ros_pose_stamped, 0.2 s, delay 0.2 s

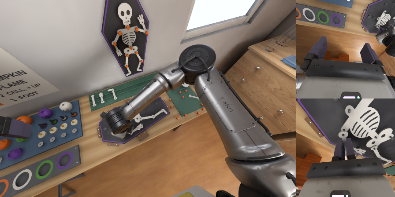R 366 58 58, 4 6 -100, 81 -59 0, 9. L 372 319 319, 0 0 -100, 9 -100 0, 94. Camera 222 -21 585, 46 -16 -87, -32 -95 0
right_pose: {position: {x: 0.3660, y: 0.0579, z: 0.0578}, orientation: {x: -0.892, y: -0.451, z: -0.031, w: 0.016}}
right_gripper: {position: 0.0088}
left_pose: {position: {x: 0.3719, y: 0.3191, z: 0.3194}, orientation: {x: 0.999, y: 0.045, z: 0.001, w: 0.001}}
left_gripper: {position: 0.0940}

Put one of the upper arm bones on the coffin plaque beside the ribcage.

right_pose: {position: {x: 0.3663, y: 0.0581, z: 0.0546}, orientation: {x: -0.893, y: -0.448, z: -0.027, w: 0.019}}
right_gripper: {position: 0.0000}
left_pose: {position: {x: 0.3718, y: 0.3192, z: 0.3195}, orientation: {x: 0.999, y: 0.046, z: 0.001, w: 0.001}}
